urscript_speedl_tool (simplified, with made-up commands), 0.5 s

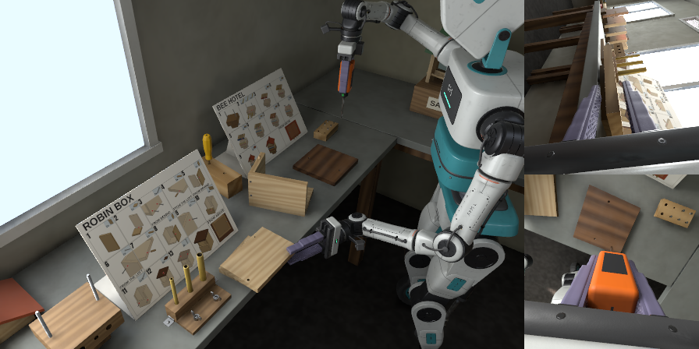R 282 649 1354, 0 100 0, 39 0 92, 42. L 77 957 854, -86 -1 -51, 1 -100 1, 35. Base. Camera 985, -1 61 79, 100 1 0

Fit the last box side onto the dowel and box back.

right: speedl(in_tool([0.000, 0.000, 0.000, 0.00, 0.00, 0.00]), a=5)
right: rq_move(191)
left: speedl(in_tool([-0.001, -0.001, 0.050, 0.00, 0.00, 0.00]), a=5)
left: rq_move(186)
set_base([0.000, 0.000, 0.000])
